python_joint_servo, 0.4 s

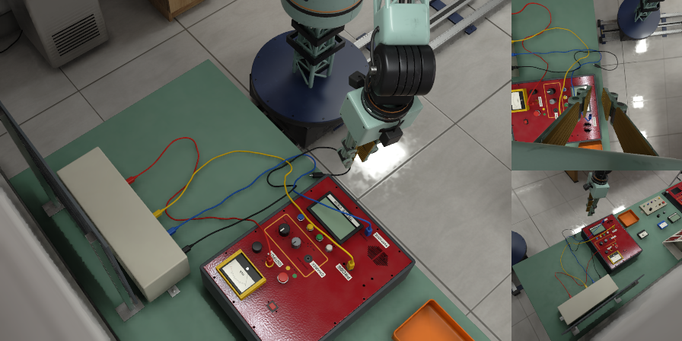R joints -52 45 74 -4 68 -21, 582 686 264, -3 -14 -99, -97 25 0, 28. Torso joints 156. Base. Camera 1180 1069 1356, -32 -39 -87, -78 63 1
arm.servo_j([-0.916, 0.790, 1.293, -0.066, 1.194, -0.371])
arm.gripper.move(0.028)
torso.move(0.156)
base.move(0.000, 0.000, 0.000)

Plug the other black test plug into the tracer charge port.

arm.servo_j([-0.978, 0.847, 1.267, -0.241, 1.337, -0.571])
